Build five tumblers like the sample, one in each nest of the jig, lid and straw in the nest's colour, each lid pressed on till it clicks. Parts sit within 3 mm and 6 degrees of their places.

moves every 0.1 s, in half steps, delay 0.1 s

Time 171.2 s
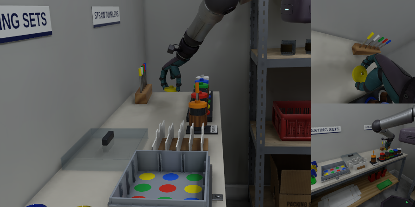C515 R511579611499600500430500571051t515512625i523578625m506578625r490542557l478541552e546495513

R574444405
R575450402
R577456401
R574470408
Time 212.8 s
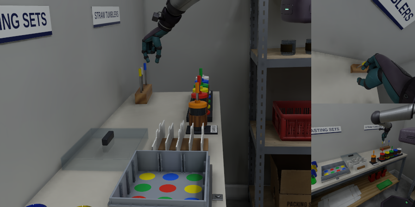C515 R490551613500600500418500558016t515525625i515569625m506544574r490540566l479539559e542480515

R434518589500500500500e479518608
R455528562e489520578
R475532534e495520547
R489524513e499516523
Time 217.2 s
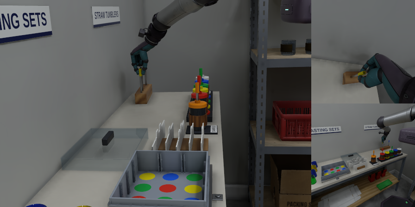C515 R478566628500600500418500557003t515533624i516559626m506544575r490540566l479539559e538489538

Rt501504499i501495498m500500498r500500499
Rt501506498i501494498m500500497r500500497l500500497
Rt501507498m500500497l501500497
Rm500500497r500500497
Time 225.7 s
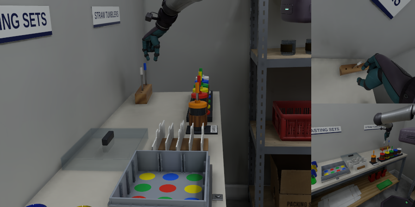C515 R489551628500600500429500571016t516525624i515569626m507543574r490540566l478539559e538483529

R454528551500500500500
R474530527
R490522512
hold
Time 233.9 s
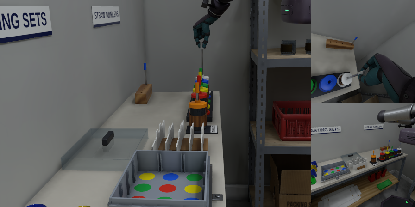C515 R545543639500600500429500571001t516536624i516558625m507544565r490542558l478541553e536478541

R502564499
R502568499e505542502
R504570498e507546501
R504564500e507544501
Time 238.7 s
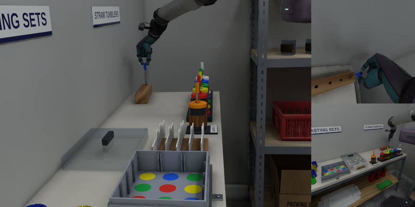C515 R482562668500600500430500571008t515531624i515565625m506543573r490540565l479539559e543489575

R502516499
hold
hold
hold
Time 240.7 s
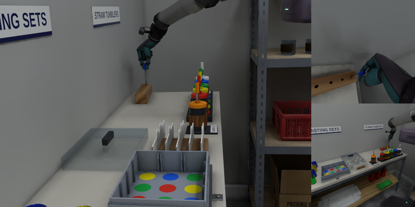C515 R482566668500600500429500571000t515535625i516557626m506544570r490540562l479540556e544491576

Rm500500497r500501498l500500498
hold
hold
R502478499m500501499r500501498l500501499e498494492
R504456498e492486489
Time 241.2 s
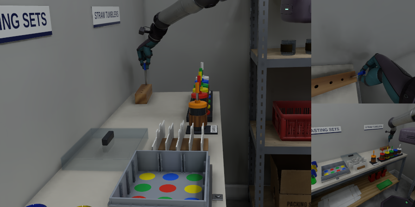C515 R482566668500600500429500571000t515535625i516557626m506544566r490541559l479540554e544491576

R503432496e487472484
R508420494e485462476
R528416476e477456451
R556418455
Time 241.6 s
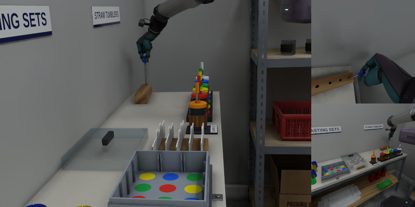C515 R482556668500600500429500571001t515535625i516557626m506545566r490542558l478541553e542487573

R583428430
R601440416e475452382
R610450409e483458380
R616456406e490464390
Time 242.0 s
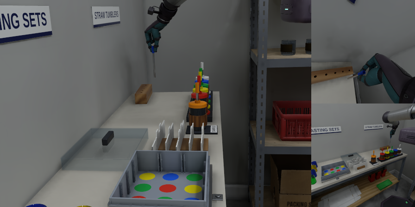C515 R495545658499600500430499571001t515535625i516557626m506545566r490542558l478541553e537478558

R616458406e497464398
R617460405e501466402
R617460405e507470409
R618462407e510468411
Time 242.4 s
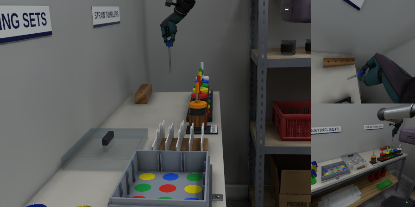C515 R513538643499600500430499571001t515535625i516557626m506545566r490542558l478541553e536473540

R617462408e514468418
R615466409e517472424
R609476414e518482434
R596488425e515488442
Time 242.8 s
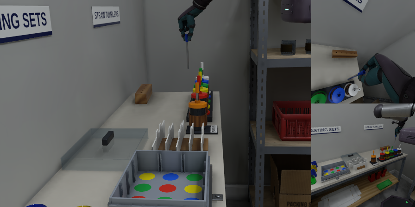C515 R531532628499600501430499571001t515535625i516557626m506545566r490542558l478541553e538468527

R571506445e511502460
R544520468
R522520486
R510512497
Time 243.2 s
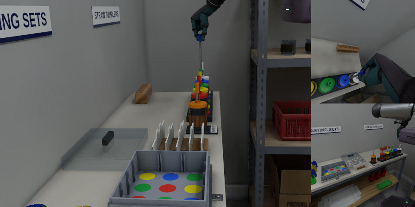C515 R541533619500600500430500571001t515535625i516557626m506545566r490542558l478541553e540467519

hold
R504502500
hold
hold
hold
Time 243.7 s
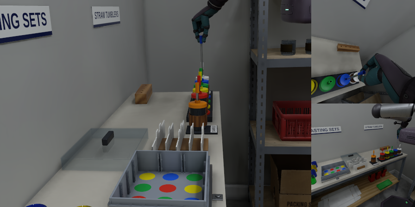C515 R542534619500600500429500571001t515535625i516557626m506545566r490542558l478541553e540468519

R504510503499500503500
R504520503500500504500
R504532503
R502536504t502509498
R503538501
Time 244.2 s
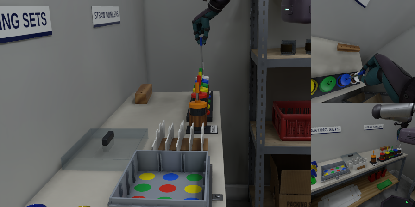C515 R542536619499600500429499571001t515535625i516557626m506545566r490542558l478541553e540470519

R503538501
R503540501
R503546501e501536502
R501556502e502544504
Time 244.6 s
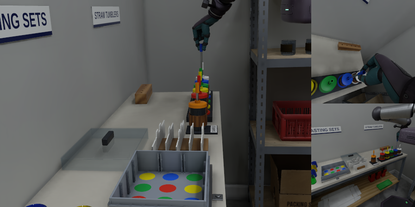C515 R542543619498600500429499571001t516535625i516557626m506545566r490542558l478541553e540473520

R503564501
R503570501
R503570501
R503562501
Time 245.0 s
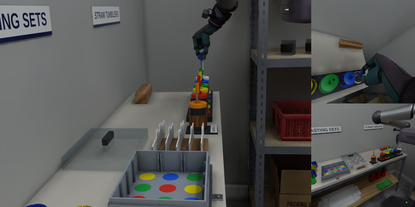C515 R542553619498600500429499571001t516535625i516557626m506545566r490542558l478541553e540480521

R503554501
R503540501
R503528501
R503516501
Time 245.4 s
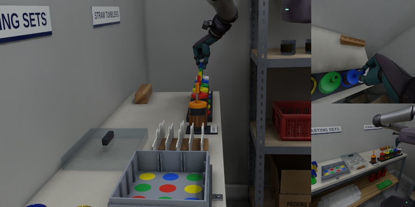C515 R542562619498600500429499571001t516535625i516557626m506545566r490542558l478541553e541486522

hold
hold
hold
hold
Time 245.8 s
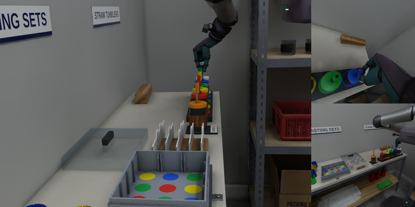C515 R542564619498600500429499571001t516535625i516557626m506545566r490542558l478541553e541488522

R500498500t501504499i501495499
R500496500t500499500i500499500
R500494500t500498500i500502500
R503492501t500496500i500504500
R503480501t500491499i499511498m500500502r500500502l500500501
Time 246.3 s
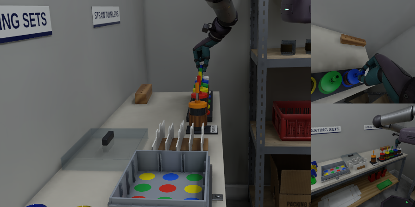C515 R542564619498600500429499571003t516533625i516558627m506545566r490542558l478541553e541487522

R505466502t500481499i499521498m500501503r500499504l500500503
R514440506t499472499i499529499m500499506l501498505e494468501
R527418513t500479500i500521500m500498504r500500504e490460507
R550408522m500499504r500500503l500500502e487462527
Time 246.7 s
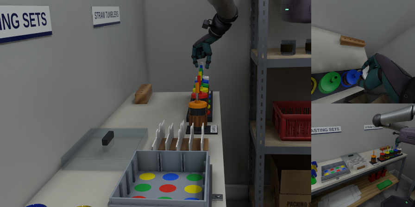C515 R542559619498600500429499571031t515515625i515579625m506545569r490541561l478541556e540484522

R570412531499500498500t500497500m500500503l500500502
R585420537r500500502
R591428541
R585438537r500499501l500499501
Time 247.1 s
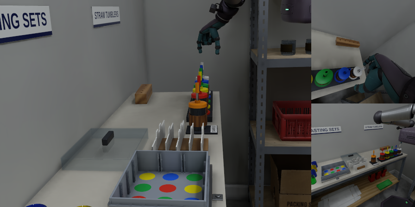C515 R552545623499600500429499571047t515504625i515589625m506544574r490541565l479540559e538479528

R576450533499502498500r500499501
R556462525
R541474517
R525486509
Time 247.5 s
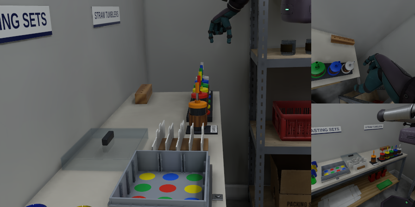C515 R564536629499600500430500571047t515504625i515589625m506544574r490540566l478539560e536475540

Re499504512
hold
R503498501
hold
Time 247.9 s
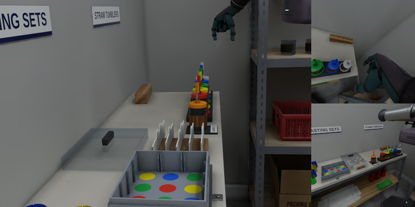C515 R567534630500600500430500571047t515504625i515589625m506544574r490540566l478539560e536475544

hold
hold
hold
hold
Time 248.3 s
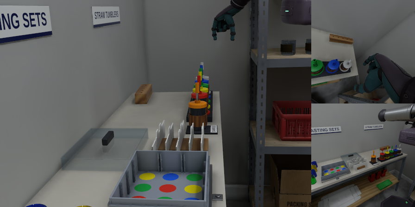C515 R567534630500600500430500571047t515504625i515589625m506544574r490540566l478539560e536475544

hold
hold
hold
hold
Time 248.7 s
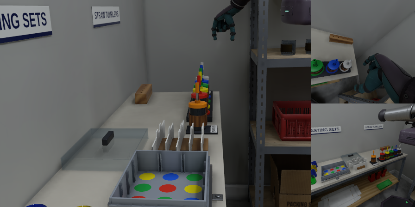C515 R567534630500600500430500571047t515504625i515589625m506544574r490540566l478539560e536475544

done
